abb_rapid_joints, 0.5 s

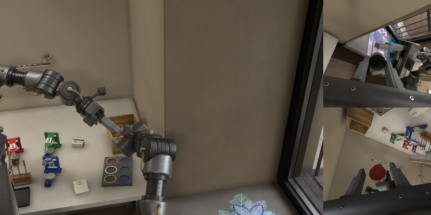R joints 87 -9 -47 69 -65 7 39, 511 247 304, -12 92 -36, -84 -29 -46, 56. L joints -9 122 24 127 -17 15 -7, 497 265 315, 58 -63 -51, -15 -70 69, 36. Torso joints 584. Camera 193 -846 1091, 34 79 -51, 92 -40 -1
T_ROB_R: MoveAbsJ [87.4,-8.6,-46.8,68.9,-65.5,6.8,39.4], vmax, fine, tool0;
T_ROB_R: g_MoveTo 55.8;
T_ROB_L: MoveAbsJ [-8.7,121.8,23.5,127.0,-17.0,14.5,-6.7], vmax, fine, tool0;
T_ROB_L: g_MoveTo 35.8;
Set_torso [584.2];

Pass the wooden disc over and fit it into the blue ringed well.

T_ROB_R: MoveAbsJ [87.3,-8.7,-46.8,68.9,-65.4,6.8,39.4], vmax, fine, tool0;
T_ROB_R: g_MoveTo 25.9;
T_ROB_L: g_MoveTo 25.9;
